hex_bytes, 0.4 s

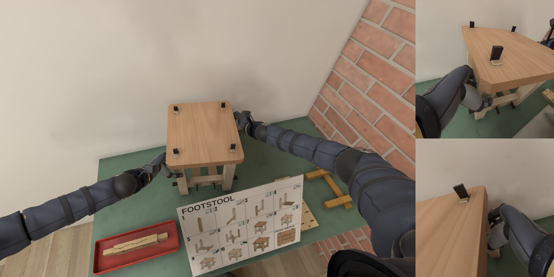R 67 640 601, -79 60 16, 18 -3 98, 35, tips 14 22 125, 20 71 126, 3 73 125, -13 70 121, -28 68 109. L -104 638 374, 71 70 11, 10 6 -99, 33, tips 14 -22 125, 22 -71 126, 3 -70 126, -14 -69 122, -27 -65 109. Base. Head -11 51. Camera 835, 0 78 63, 100 0 0

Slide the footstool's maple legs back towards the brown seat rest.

8018048038008008006568087618018018A580380589C8037FD89E8007FF8C98008008008008008008006D480389880280174D8037FF75E803805764802801729800800800800800800
